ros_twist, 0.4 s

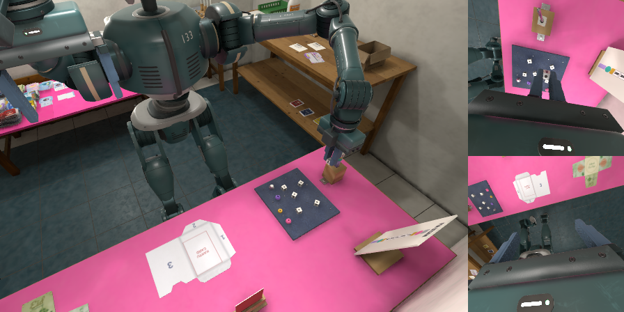R 416 -221 487, 0 0 -100, 0 -100 0, 110. L 511 300 168, 1 0 -100, 100 0 1, 13. Base. Camera 817 -159 702, -61 31 -73, 47 88 -3

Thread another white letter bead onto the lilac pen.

right_twist: {linear: {x: 0.000, y: 0.000, z: 0.000}, angular: {x: 0.00, y: 0.00, z: 0.00}}
right_gripper: {position: 0.110}
left_twist: {linear: {x: -0.043, y: 0.127, z: 0.162}, angular: {x: 0.01, y: 0.00, z: 0.02}}
left_gripper: {position: 0.009}
cmd_vel: {linear: {x: 0.000, y: 0.000}, angular: {z: 0.000}}
